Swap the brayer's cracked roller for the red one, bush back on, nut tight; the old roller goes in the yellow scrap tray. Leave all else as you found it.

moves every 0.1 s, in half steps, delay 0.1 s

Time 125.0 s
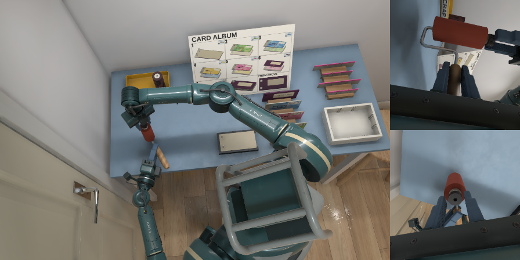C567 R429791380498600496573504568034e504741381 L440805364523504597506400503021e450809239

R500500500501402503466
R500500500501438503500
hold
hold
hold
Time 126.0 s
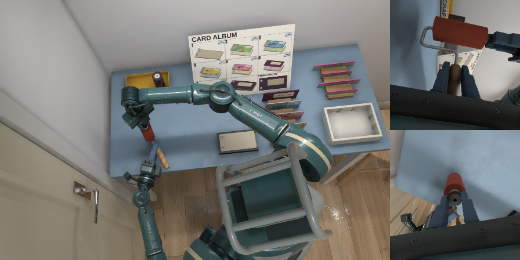C567 R429791380499600496577504564024e504741380 L440805364523504597506400502021e450809239

R500500500499604497500
R500500500499604497500
R500500500499606497500
R500500500499606497500
R500500500499604497500
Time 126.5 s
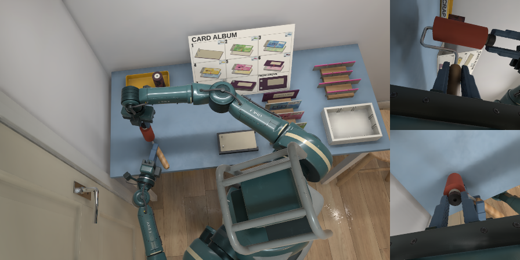C567 R429791380499600495595500469024e504741381 L440805364523504597506400502021e450809239

R498500499501602498500
R498500499501604498500
R500500500499604497500
R500500500499606497500
R500500500501606498500
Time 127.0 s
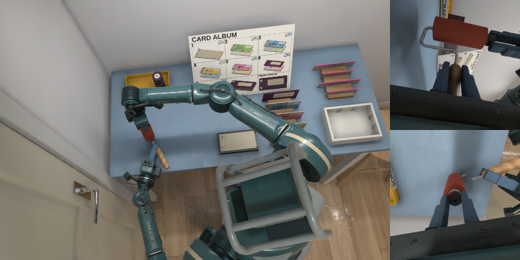C567 R429791380499600495525495403024e505741381 L440805364523503597506400502021e450810239

R498500499502604496500
R498500499499606497500
R499500497496608498500
R500500496496606498500
R497500492496600498500
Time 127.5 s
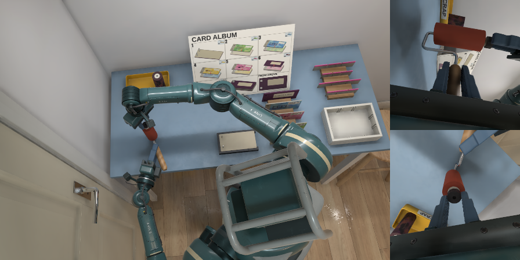C567 R429791381498600497432497427025e505741381 L440805364523504597505400502021e450809239

R497500492496562498500
hold
R498498495497506501500
hold
hold
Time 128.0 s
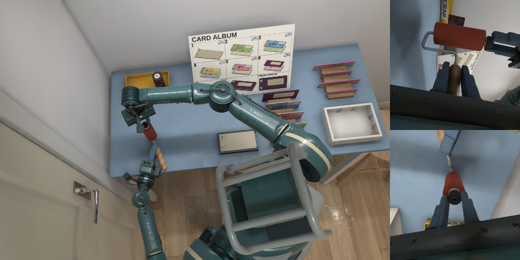C567 R430791381499600497410498456024e505741381 L440805364523504597505400502021e450809239

R495500496497502501514
hold
hold
R501500498499500502500
R502496501
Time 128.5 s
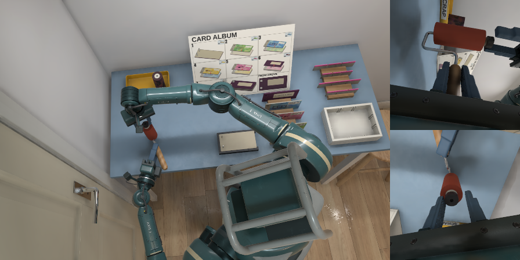C567 R429791380499600496410497457038e504741380 L440805364523504597506400503021e450809239

R505474504503496503500
R511450509506492507500
R532442521510484511500e546482550
R552446531513478515500e570482570 L500498500501500503500
R567462542514476517500 L501496507499498513500
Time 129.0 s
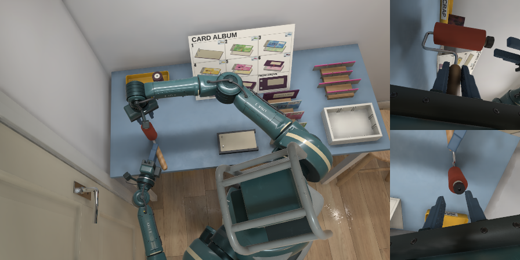C567 R434781383492600502415494448038e510737387 L440805364523504597506400503021e450809239

R580478546516474518500 L502492512496498524500
R584490547519474517500 L501488513495498533500
R579496545518474514500 L501488513496498535500
R565502535515478511500 L500490515495500537500
R550504526512484507500 L499492517493500536500
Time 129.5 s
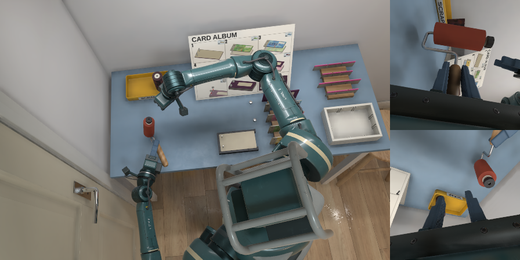C567 R455776396474595514431492428038e538736406 L440803367519514597532406507021e444805240

R528502516 L499492517496500535500
R508502506502498501500 L501494518496500535500
R500500500 L501498518493502536500
L501502518493502536500
L501506518491502535500
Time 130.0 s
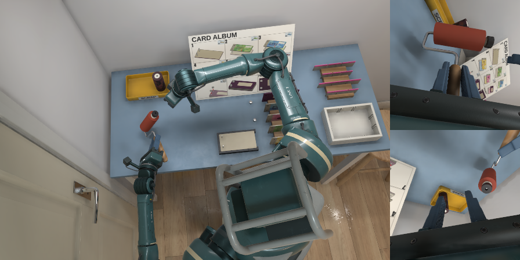C567 R460776399470594517435493424038e548737409 L440802373512526596563423513021e440802245

L499508517491504535500
L497512516491504535500
L496514514491504535500
L497514512491506535500
L497514512492506534500
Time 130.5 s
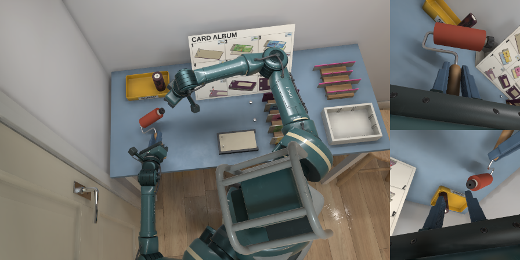C567 R460776398470594517435493424038e548737409 L440806377504538592585450517021e439801252

L498518510490506533500
L497518507489508535500
L496520505487508534500
L495518507487508534500
L495518507488508532500
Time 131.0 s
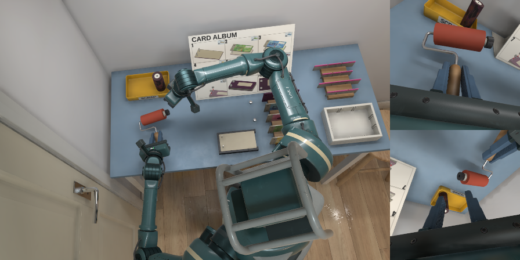C567 R460776398470594517435493424038e548737409 L439811380496548588597483514021e437798257

L496518505488508532500
L498518504489508530500
L497514503491506525500e489490515
L497506501494504513500e490492509
hold
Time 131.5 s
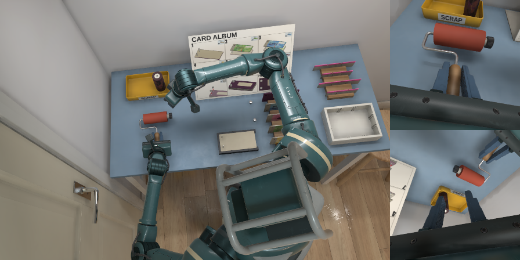C567 R461776398470594517435493424038e548737409 L438816381487555583599511508021e435796261

L500498500
hold
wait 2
L503498499
hold
hold
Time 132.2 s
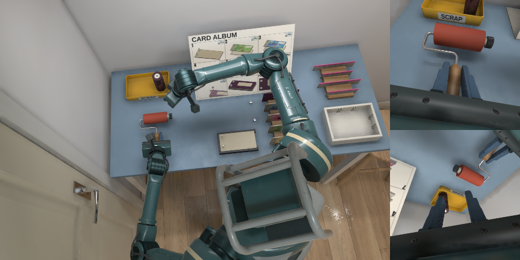C567 R460776398470594517435493424038e548738409 L438816381488555582599511508021e435795261

hold
L500514500502500501500
L500528500504500502500
L500534500
L502528501
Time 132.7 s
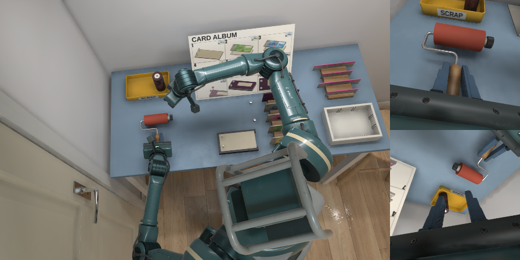C567 R460776398470594517435493424038e548738409 L438820381487554583599511508021e436797261

L503520499502500501500
L500512500
L500506500503500499500
hold
hold
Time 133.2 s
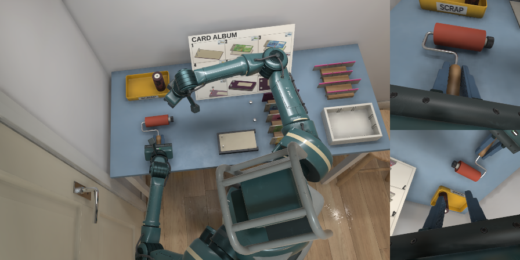C567 R460776398470594517435493424038e548738409 L438824381487553584599511508021e438799260

L500500500499500502500
hold
hold
L500502500498500499530
hold
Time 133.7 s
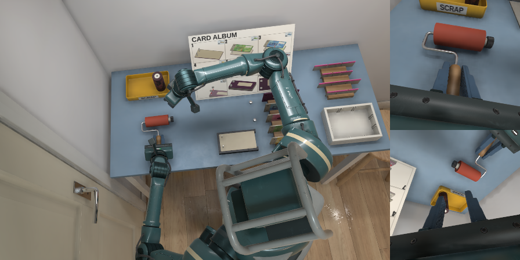C567 R460776398470594517435493424038e548738409 L438824381487553584599511508021e438799260

hold
hold
hold
hold
L501496498
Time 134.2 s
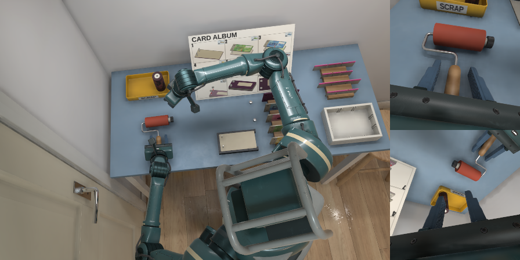C567 R461776398470594517435493424038e548738409 L438825381487554583599511508051e438799260

L501480492
L500462485
L500448480
L501438478
L501432478e476476490
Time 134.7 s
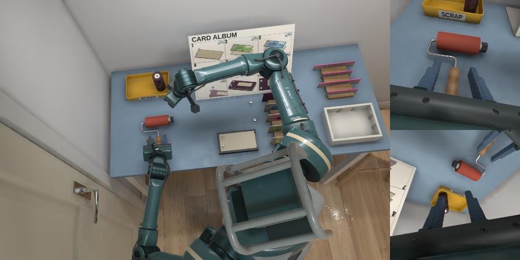C567 R460776398470594517435493424038e548738409 L439815378487554583599511508051e436797258

L501432478e475474491
L501442483e481478494
L501454487e487482499
L501476494e494490499
Le497498501
